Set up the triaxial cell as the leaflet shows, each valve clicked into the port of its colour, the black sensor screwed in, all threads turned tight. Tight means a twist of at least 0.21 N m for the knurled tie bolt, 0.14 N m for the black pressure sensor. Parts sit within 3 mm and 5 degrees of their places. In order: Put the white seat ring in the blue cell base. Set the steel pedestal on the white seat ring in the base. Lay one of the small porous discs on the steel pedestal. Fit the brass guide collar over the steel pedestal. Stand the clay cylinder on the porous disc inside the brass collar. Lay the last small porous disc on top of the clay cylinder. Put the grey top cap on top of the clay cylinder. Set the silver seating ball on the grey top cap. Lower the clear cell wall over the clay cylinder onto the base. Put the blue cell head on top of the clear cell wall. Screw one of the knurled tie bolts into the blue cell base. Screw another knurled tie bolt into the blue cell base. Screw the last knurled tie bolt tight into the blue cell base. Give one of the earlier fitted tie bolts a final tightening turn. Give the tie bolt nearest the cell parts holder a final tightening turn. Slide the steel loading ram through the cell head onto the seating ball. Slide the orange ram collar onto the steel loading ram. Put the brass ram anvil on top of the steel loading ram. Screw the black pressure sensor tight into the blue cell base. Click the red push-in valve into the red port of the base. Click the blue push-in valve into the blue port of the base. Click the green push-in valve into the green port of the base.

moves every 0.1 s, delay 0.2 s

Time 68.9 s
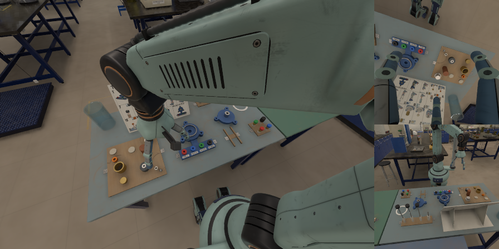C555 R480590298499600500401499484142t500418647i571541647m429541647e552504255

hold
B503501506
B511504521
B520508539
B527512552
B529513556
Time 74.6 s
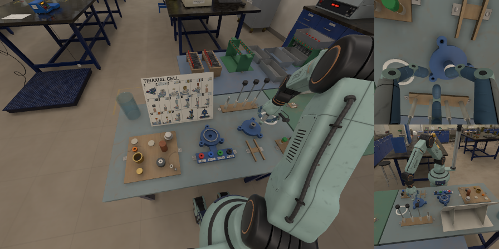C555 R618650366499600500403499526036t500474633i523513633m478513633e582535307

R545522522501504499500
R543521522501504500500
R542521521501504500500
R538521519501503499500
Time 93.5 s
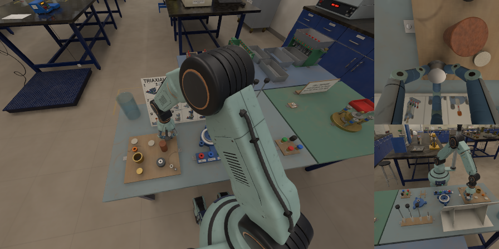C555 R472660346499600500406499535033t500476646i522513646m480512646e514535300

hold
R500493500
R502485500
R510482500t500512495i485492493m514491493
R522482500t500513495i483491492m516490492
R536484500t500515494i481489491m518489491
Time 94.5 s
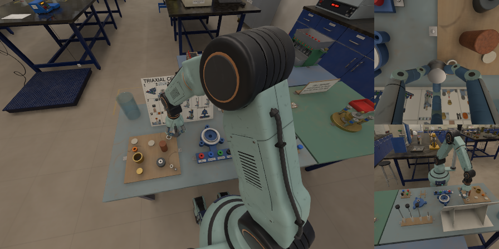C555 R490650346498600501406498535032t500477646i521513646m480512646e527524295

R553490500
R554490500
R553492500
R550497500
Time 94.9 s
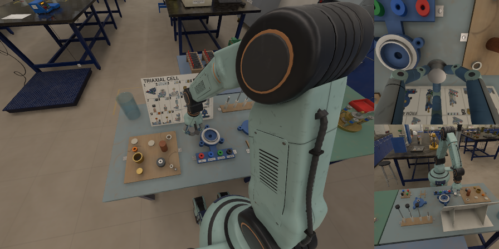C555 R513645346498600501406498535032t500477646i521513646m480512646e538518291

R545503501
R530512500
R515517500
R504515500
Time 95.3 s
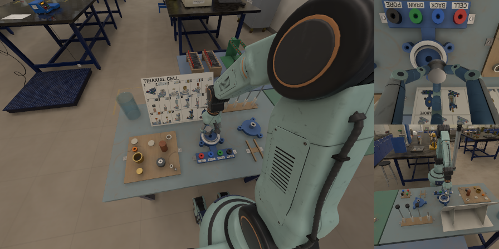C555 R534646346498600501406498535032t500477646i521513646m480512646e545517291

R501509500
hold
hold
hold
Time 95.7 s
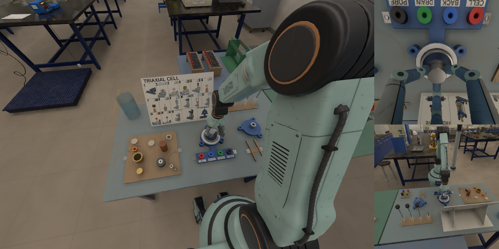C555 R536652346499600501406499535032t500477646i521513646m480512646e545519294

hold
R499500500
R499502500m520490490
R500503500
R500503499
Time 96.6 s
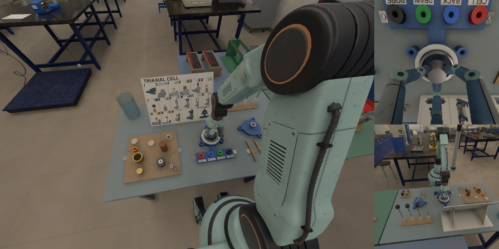C555 R536654346499600501406499535032t500477646i521513646m480513646e545521296

R500504500
R500503500
R500503500
R500504500
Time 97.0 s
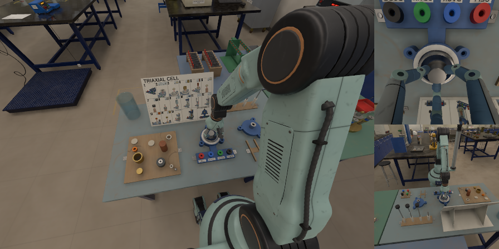C555 R536656346499600501406499535032t500477646i521513646m480512646e544522297

R500504500
R500503500
R500502500i480490490
hold
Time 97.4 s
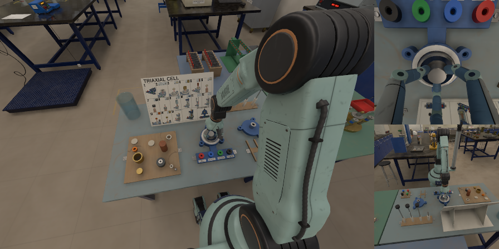C555 R536658346499600501406499535032t500477646i521513646m480513646e544523298

hold
R500499500
hold
hold
hold
R500499500
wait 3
R500500500t500511496i485493494m514493494
R500501500t500503499i495498499m504498499
R500502500t500499500i501501500m499501500
Rt500497500i503502500m497502500
Rt500495500i504502500m496502500
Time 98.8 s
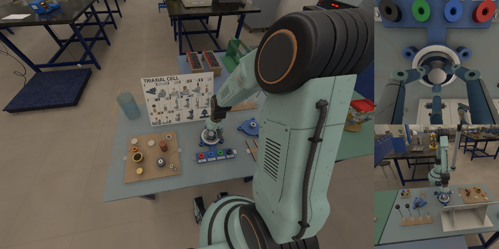C555 R536658346499600501406499535034t500476646i522514647m479513646e544523299

hold
Rt500497500
Rt500498500i501500500m498501500
hold
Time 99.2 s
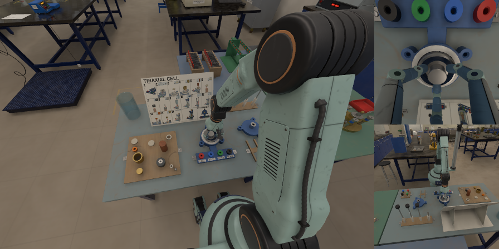C555 R536658346499600501406499535044t500470646i526516647m474516646e544523299

Rt500499500i501500500
Rm499500500
hold
R500498500
R500493500
R500487500
R500485500
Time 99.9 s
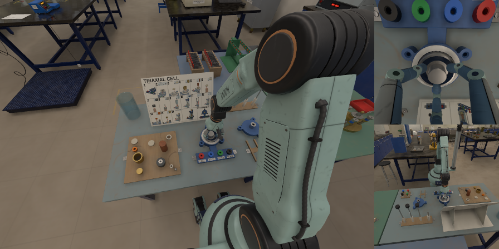C555 R536657346499600501406499535046t500470646i527516647m473516647e544522298

R500487500
R500492500
hold
hold
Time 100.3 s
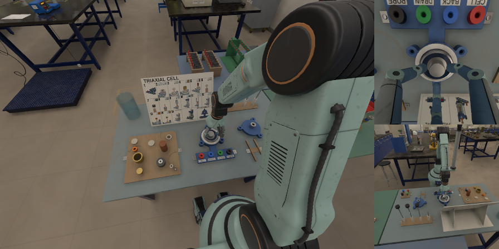C555 R536652346499600501406499535046t500470646i527516647m473516647e545519294

hold
Rt500496501i503501501m497501501
Rt500483505i514508504m486508504
Rt500466504i530517503m470517503
Rt500460500i537521499m463521499
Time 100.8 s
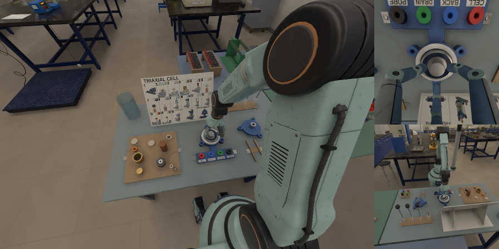C555 R536651346499600501406499535057t500463648i531518648m469518648e545519294

Rt500466496i530517496m470517496
hold
hold
Rt500498499
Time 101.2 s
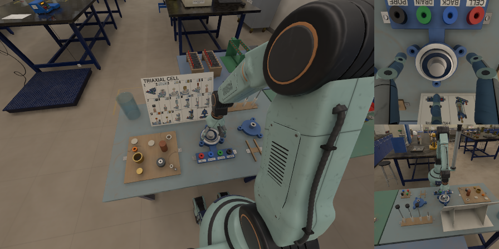C555 R536652346499600501406499535142t500419648i569540648m432539647e545519294

Rt500501500i500500499m501500500
R497496501t500512500i490494500m510494500
R493489502
R480487505t500510499i490495500m509495500
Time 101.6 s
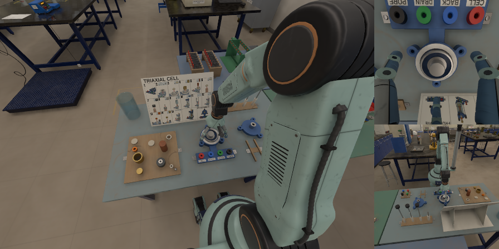C555 R536651346499600501406499535140t500422648i567539647m433539647e545519294

R465491508t500506499i491495499m509495499
R453497511t500506499i491495499m509495499
R449503512t500506500i491494500m509495500
R448506512t500507500i489494500m511494500
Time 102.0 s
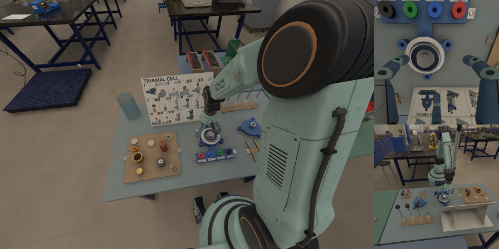C555 R522647350499600501406499535111t500434647i554531646m446531647e540520294

R448507512t500508500i489494500m511494500
R449508510t500508500i490494500m510494500
R448509508t500508500i490494495m510494495
R447509505t500508500i490494491m510494491
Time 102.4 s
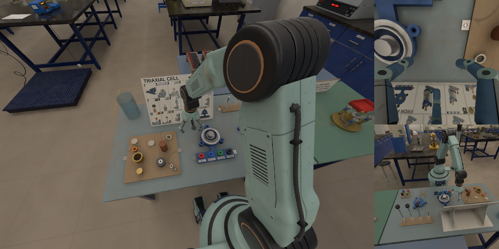C555 R499650354499600500406499535086t500443647i541524646m458524647e529527299

R447509503t500509500i489494487m511493487
R447509499t500511496i496498494m504498494
R447509496t500512492i497498495m504498495
R448508493t500512489
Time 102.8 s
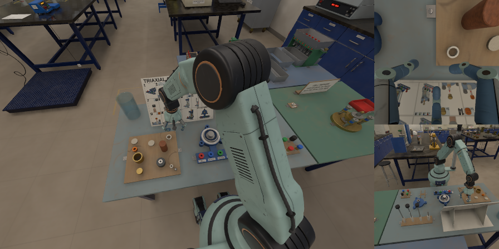C555 R476654355499600500406499535059t500455646i529517635m471517635e517535302

R449508490t500510493i498498498
R449508487t500506500i493496497m507496497
R450509484t500500499i500500499m500500499
R451509483t500500497i500500499m500500499
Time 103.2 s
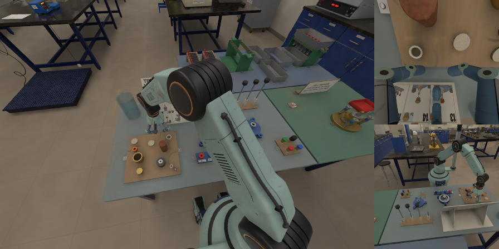C555 R453657351499600500406499535045t500469637i526515632m474515632e504544302

R451509483t500499497i503502501m497502501
R451509483t500500498
R454510484t500500498
R463510487
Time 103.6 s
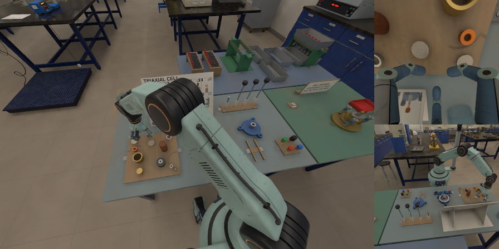C555 R431661343499600500406499535047t500468634i527515632m473516632e492554299

R476509491
R488506495
hold
R499500500
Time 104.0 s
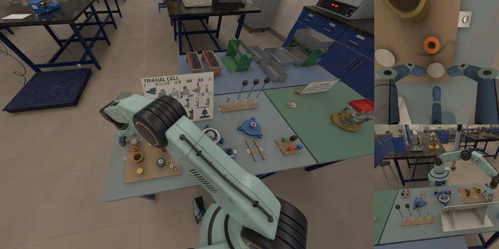C555 R419665339499600500406499535047t500468632i527516632m473516632e485562297

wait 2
R501501500
R502502499
R503502499
R504502499
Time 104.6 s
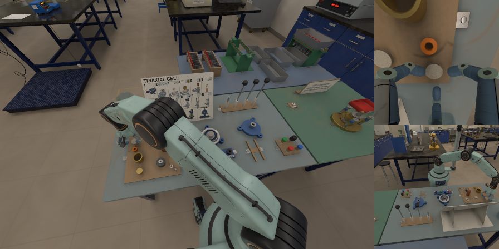C555 R419665339498600500406498535047t500468632i527516632m473516632e485562297

R503504499
R501505500
R500505500
R500505500
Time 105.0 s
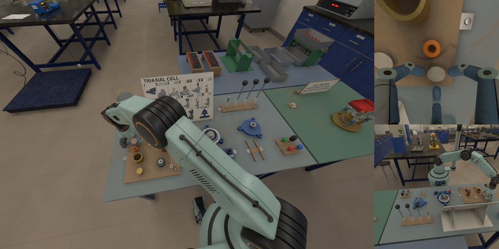C555 R421667338498600500406498535047t500468632i527516632m473516632e485562297

R500505500
R500505500
R500505500
R500506500
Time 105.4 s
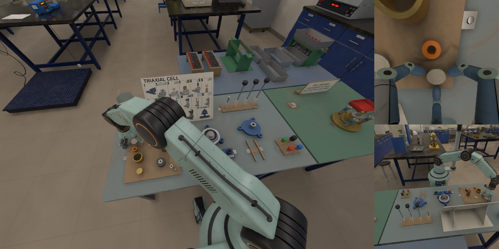C555 R421669338498600500406498535047t500468632i527516632m473516632e485563297

R500500500
hold
hold
hold
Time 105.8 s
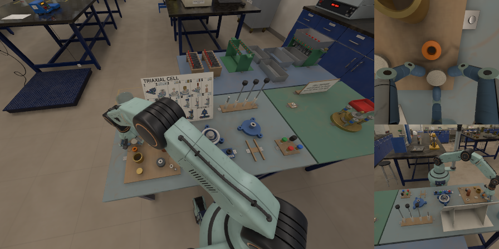C555 R421670338498600500406498535047t500468632i527516632m473516632e485563297

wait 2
Rt500503500i497498500m502498500
Rt500504500i496498500m504497500
Ri496498500
Rt500504500i496498500m504498500
Rt500505500i496498500m504498500
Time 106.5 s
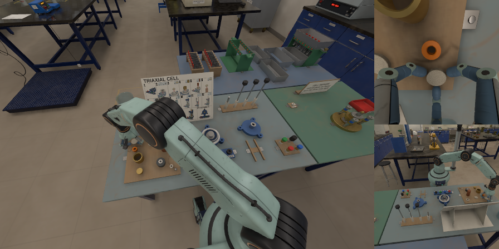C555 R421670338498600500406498535040t500472632i524514632m476514632e485563297

Rt500505500i496498500m504498500
R500501500t500499500i500499500m501500500
Rt500500499i497498498m503498498
Rt500503498i494496497m506497497
Rt500505498i493496496m507496496
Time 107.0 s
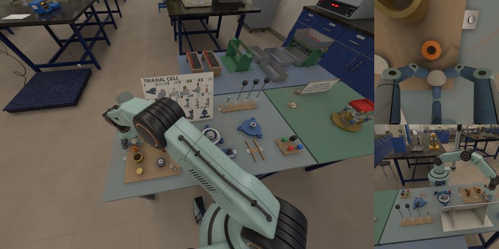C555 R420670338498600500406498535035t500474632i522513632m478513632e485563297

hold
R500501500
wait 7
R500501500
hold
hold
R502495501
R507490503
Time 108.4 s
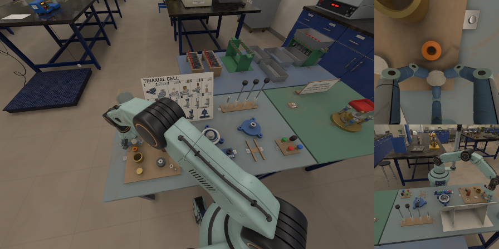C555 R421670338499600500406499535033t500475632i521512632m479512632e485564297

R521487508
R535487513
R545488517
R550491519
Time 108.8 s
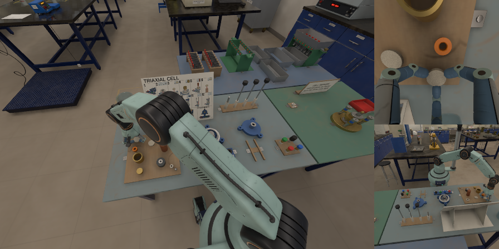C555 R429665342498600500406498535033t500475632i521512632m479512632e490556299

R551492519
R551492518t500504498m505496497
R552492516
R553493514
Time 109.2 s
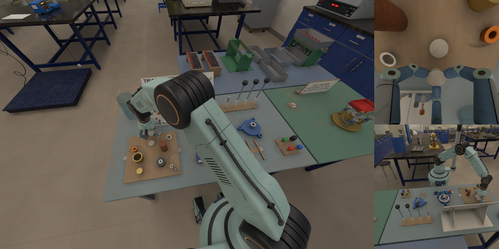C555 R451661350498600500406498535033t500474632i521512632m479512632e503545302

R553493511
R553492507
R554492504
R555492501
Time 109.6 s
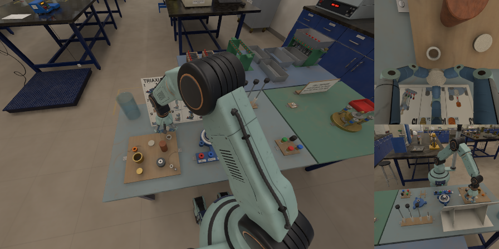C555 R475658355498600501406498535033t500474632i521512632m479511632e516537304

R555492497
R553492494
R554493491
R554493489
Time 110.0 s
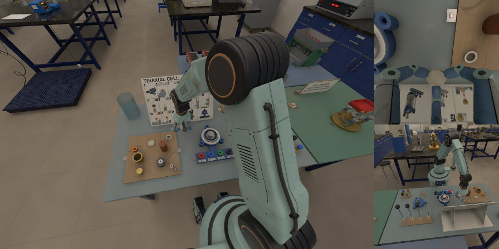C555 R499655354498600501406498535033t500474632i521512632m479511632e528528301

R553493488
R552493488
R548495489
R541498490
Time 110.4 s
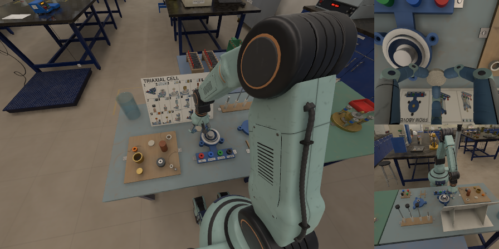C555 R523652349498600501406498535033t500474632i521512632m479511632e540522296

R527503493
R514507497
R505509499
R501508500i495496498
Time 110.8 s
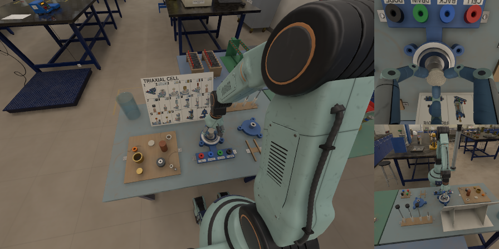C555 R536652346499600501406498535033t500474632i521512632m479511632e545520295

hold
hold
hold
R499501500
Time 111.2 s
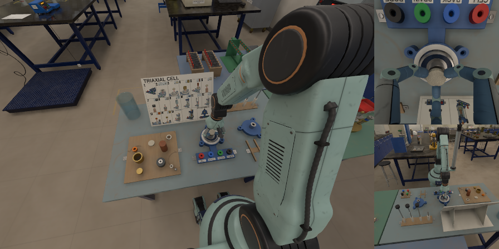C555 R536655346499600501406499535033t500474632i521512632m479511632e545521296

R499503500
R500504500
R500504500
R500504500
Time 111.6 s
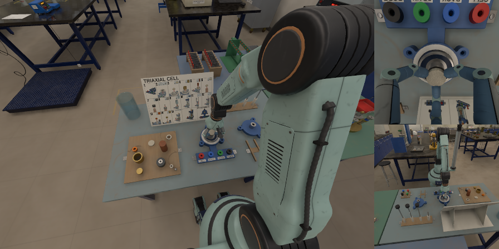C555 R536656346499600501406499535033t500474632i521512632m479511632e544521297

R500504500
R500504500
R500504500
hold
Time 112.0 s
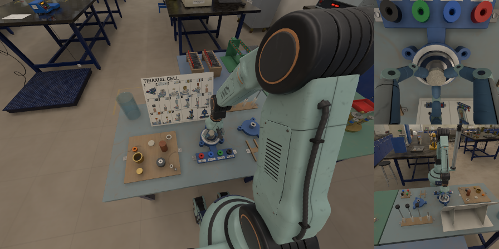C555 R536657346499600501406499535033t500474632i521512632m479511632e544522298

R500500500
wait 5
Ri496497497m504497498
Rt500501499i498499499m502499499
Rt500499500i501500500m499500500
Rt500497500i502501500m498501500
Rt500495500i504502500m496502500
hold
Rt500498500i503502500m497502500
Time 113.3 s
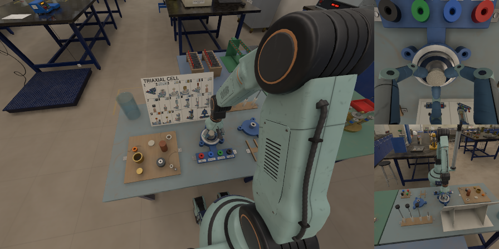C555 R536658346499600501406499535037t500472632i523513632m477512632e544523298

hold
Rt500500501i502501501m499501501
Rm499501501
R500498500
R500492500
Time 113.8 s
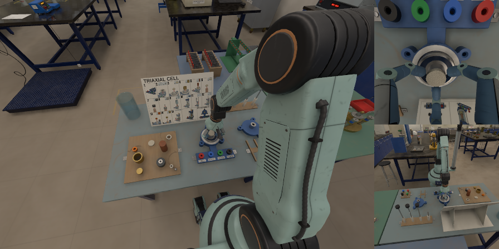C555 R536658346499600501406499535045t500469632i527515633m474515632e544523298

R500485500
R500482500
R500482500
R500489500
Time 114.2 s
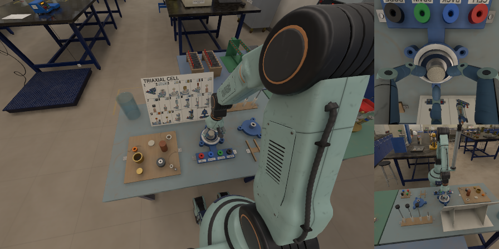C555 R536652346499600501406499535046t500469633i527515633m473515633e545520294

hold
hold
Ri500501500
Rt500495505i504503505m495503505
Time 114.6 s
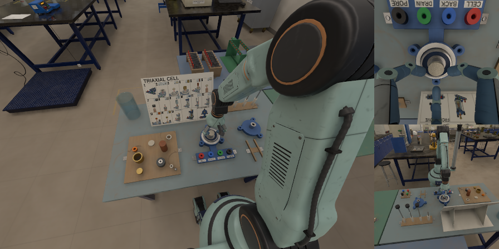C555 R536649346499600501406499535046t500469633i527515633m473515633e545518292

Rt500482512i517510513m483510513
Rt500463514i533519514m467519514
Rt500459509i537521508m463522508
Rt500470501i527515501m473516501
Rt500485498
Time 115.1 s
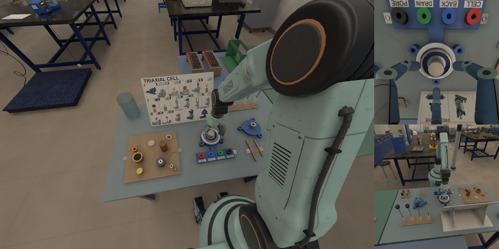C555 R536649346499600501406499535103t500441648i551530648m448529648e545518293

hold
hold
R496493499t500504500i496498500m504498500
R490485497t500514500i489494500m511494500
